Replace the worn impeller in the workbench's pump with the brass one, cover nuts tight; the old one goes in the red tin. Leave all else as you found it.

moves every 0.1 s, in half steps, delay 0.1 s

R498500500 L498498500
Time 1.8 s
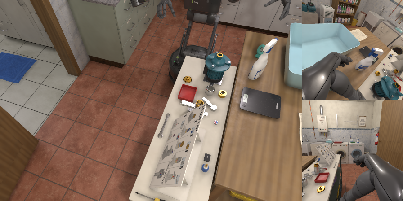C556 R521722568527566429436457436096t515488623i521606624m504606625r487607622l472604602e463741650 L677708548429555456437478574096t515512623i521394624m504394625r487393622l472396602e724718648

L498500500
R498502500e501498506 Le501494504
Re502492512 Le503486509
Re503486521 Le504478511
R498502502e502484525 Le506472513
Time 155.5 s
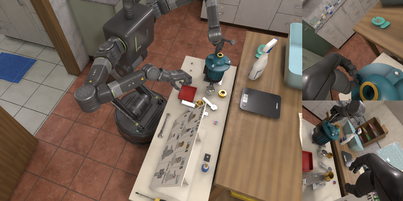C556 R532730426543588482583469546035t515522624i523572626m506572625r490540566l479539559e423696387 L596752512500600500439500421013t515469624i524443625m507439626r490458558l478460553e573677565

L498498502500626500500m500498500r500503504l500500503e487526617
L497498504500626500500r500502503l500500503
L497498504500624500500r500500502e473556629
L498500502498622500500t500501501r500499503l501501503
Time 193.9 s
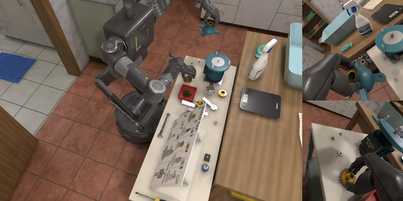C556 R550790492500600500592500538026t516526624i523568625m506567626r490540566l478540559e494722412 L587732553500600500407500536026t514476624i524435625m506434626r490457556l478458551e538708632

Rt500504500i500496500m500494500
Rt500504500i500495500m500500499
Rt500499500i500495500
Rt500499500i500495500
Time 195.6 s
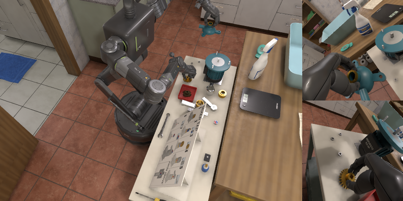C556 R550788492500600500592500538017t515530624i523562625m506562625r491541558l479541552e495721412 L587732553500600500407500536026t515476624i524435625m506434625r490457556l478458551e538708632

R496388499501512496500t501516495i499493498m500492497l500501499e505432493
R498370500501514494500t501517495m500491497r500502499
R496360499501514494500i499492498
R496360499501514494500
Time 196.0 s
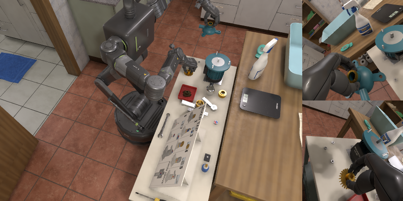C556 R550769492503600501595497532016t516531624i523562625m506562625r490542556l478542551e495710410 L587732553500600500407500536026t515476624i524435625m506434625r490457556l478458551e538708632

R510366500501516496500t500516495e505420509
R536380502502520498500e516422527
R572408505502524500500
R606450509502528502500
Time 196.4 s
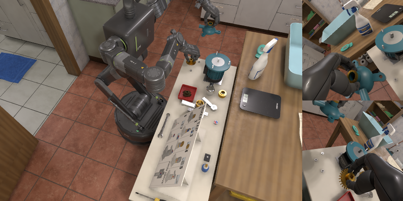C556 R553745492506600501597494522016t515531624i524562625m506562625r490543556l478542551e496695412 L587732553500600500407500536026t515476624i524435625m506434625r490457556l478458551e538708632

R628484510501530504500 Lt504478494
R638498510501532506500
R632502509499530506500
R622506509499528504500e553504602
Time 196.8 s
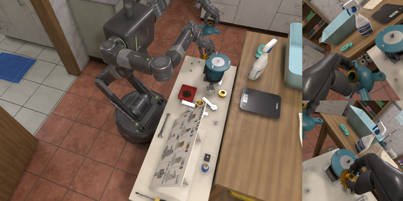C556 R575739494502600501600498503016t515531624i524562625m506562625r490543556l478542551e505692425 L587732553500600500407500536026t516476624i524435625m506434625r490457556l478458551e538708632

R594516507500522502500
R560530503500514500500
R529532498
R511522498498502498500
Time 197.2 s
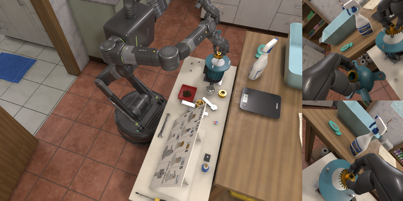C556 R594742496499600501599501488016t515531624i524562625m506562625r490543556l478542551e513694441 L587732553500600500407500536026t516476624i524435625m506434625r490457556l478458551e538707632

hold
Lt501478493
hold
hold
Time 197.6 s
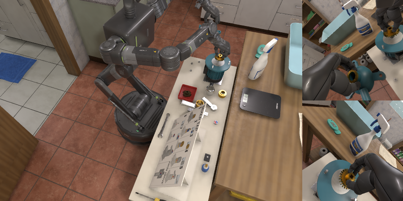C556 R596745496500600500599500487016t515531624i524562625m506562625r490543556l478542551e514696442 L587732553500600500407500536026t516476624i524435625m506434625r490457556l478458551e538707632

Rm500490495
R494496499
hold
hold
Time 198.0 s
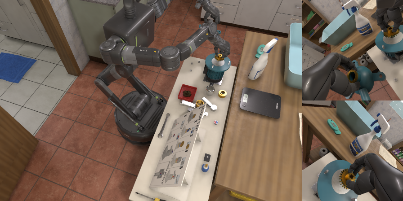C556 R595745496500600500599500487016t515531624i524562625m506562625r490543556l478542551e514696442 L587732553500600500407500536026t516476624i524435625m506434625r490457556l478458551e538707632

hold
R496504499
R496510499
R496516499500500498500
R496512499
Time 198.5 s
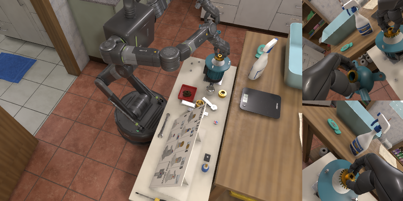C556 R595746496500600500599500487016t515531624i524562625m506562625r490543556l478542551e514697442 L587732553500600500407500536026t516476624i524435625m506434625r490457556l478458551e538707632

R496508499
hold
hold
hold
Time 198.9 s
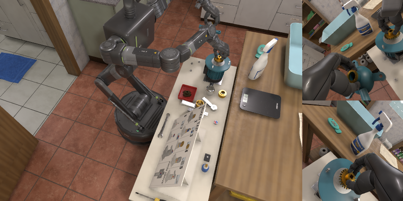C556 R595748496501600500599500487016t515531624i524562625m506562625r490543556l478542551e514698442 L587732553500600500407500536026t516476624i524435625m506434625r490457556l478458551e538707632

R496502499
R496510499
R496516499
R498518500
R498516500
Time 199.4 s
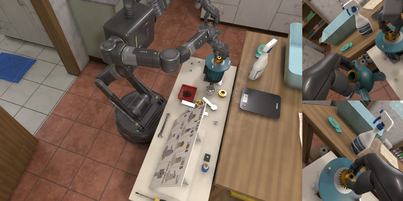C556 R595750496501600500599499487016t515531624i524562625m506562625r490543556l478542551e514699441 L587732553500600500407500536026t516476624i524435625m506434625r490457556l478458551e538707632

R496514499
R496508499
hold
hold
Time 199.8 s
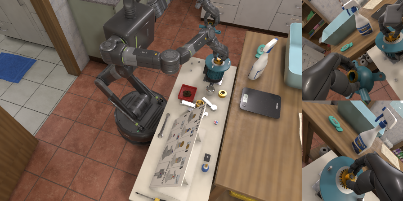C556 R595753496501600500599499487016t515531624i524562625m506562625r490543556l478542551e514701441 L587732553500600500407500536026t516476624i524435625m506434625r490457556l478458551e538707632

Rt500508498i499496499m500495498
Rt500501500i500500501m500499500
Rt500499500i500501500m500501500
Rt500499500i500502500m500502500
Rt500498500m500502500
Rt500498500i500503500m500503500
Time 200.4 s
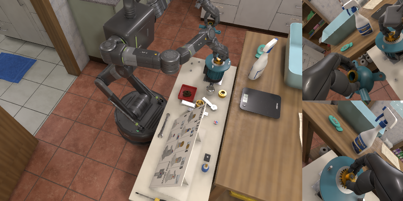C556 R595753496501600500599499487021t515528625i524564626m506564625r490543556l478542551e514701442 L587732553500600500407500536026t516476624i524435625m506434625r490457556l478458551e538707632

Rt500493500i500508500m500507500r500499504l501498502
Rm500507500l500499503
Rt500496500r500497504l501498506
Rr500499505l500499504
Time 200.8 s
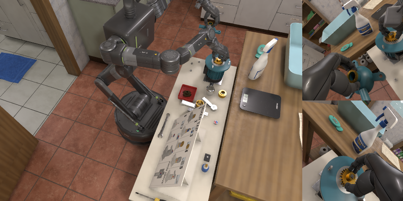C556 R595754496501600500599499487034t515522625i524571626m506571625r490542559l478541553e514701442 L587732553500600500407500536026t516476624i524435625m506434625r490457556l478458551e538707632

R496482497r500499505l500500502
R496458497r500500504l500500502
R496426497501500494500
R492402497503500482500
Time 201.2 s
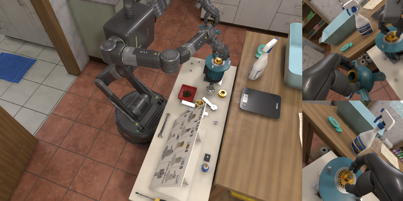C556 R595749496501600500599499487035t515522625i524572626m506572625r490540565l478540558e514700441 L587732553500600500407500536026t516476624i524435625m506434625r490457556l478458551e538707632

R473400479502500474500r500500501l500500501
R444414447498502473500
R416444418493502481500
R402472401489502490500e431474398
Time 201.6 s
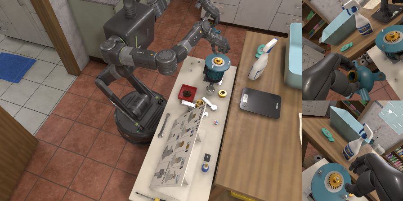C556 R590732490516599500598484487035t515522625i524572626m506572625r490540566l478540559e510692432 L587732553500600500407500536026t516476624i524435625m506434625r490457556l478458551e538707632

R397488397488502496500l501499501e423482401 L501494482
R397496395488502500500e417486408 L505494456
R397498397488504500500e411488413 L508494424502498498500
R398500393488504500500e402492418 L509494402
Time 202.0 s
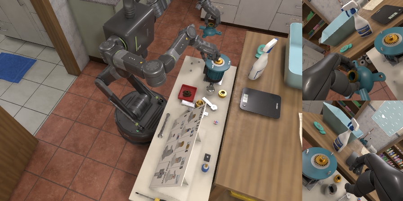C556 R571730471520598493597479487035t515522625i524572626m506572625r490540566l479539560e495689413 L588732548500600500407500536026t515476624i524435625m506434625r490457556l478458551e541706631

R398498393488504498500e395496425 L511494392
R398498393488502500500e386504429 L511494390
R395496394488502500500e375508436 L509494390502498500500
R395496396488502500500e365510444 L509494392e566454401
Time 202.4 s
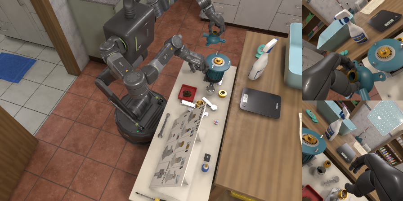C556 R553730450521597485596477486035t515522625i524572626m506572625r490540566l479539560e475688397 L591732529500600501406500535026t515476624i524435625m506434625r490457556l478458551e556696617

R395496396488502498500e353512454 L509494392e557456396
R395496396488502498500e343516467 L511492390500500498500
R395498396490502500500 L508498396
R397496397491502503500 L509504406
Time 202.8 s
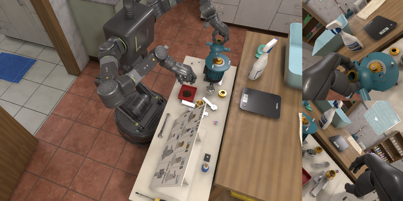C556 R534729430522595478596474487035t515522625i524572626m506572625r490540566l479539560e448691388 L594732508500600502406499534026t515476624i524435625m506434625r490457556l478458551e568689598

R399496397493502503500 L505516430500498500500
R397494397493500503500 L503528458t501478493i497512496m501510496
R397494397492500501500 L501530484
R397494399488502496500 L500516498
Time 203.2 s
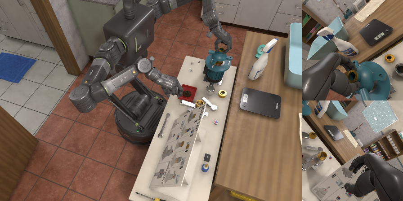C556 R516729410521594473596475488035t515522625i524572626m506572625r490540566l479539560e417698388 L595737496500600503406499533026t515476624i524435625m507434625r490457556l478458551e574687583

R400496401485504494500
R404498406483506491500
R416498416485506494500e403534574
R432498432488504496500e432530560 Le498492498
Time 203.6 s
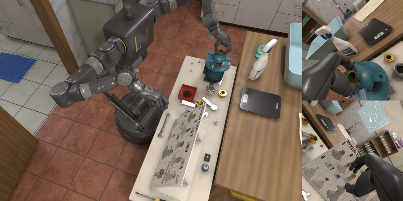C556 R498728391525590464594469488035t515522625i524572626m506572625r490540566l479539560e389706401 L595739496500600503406499533026t515476624i523435625m507434625r490457556l478458551e574689583

R456498457
R479496478496500499500
hold
R500498500
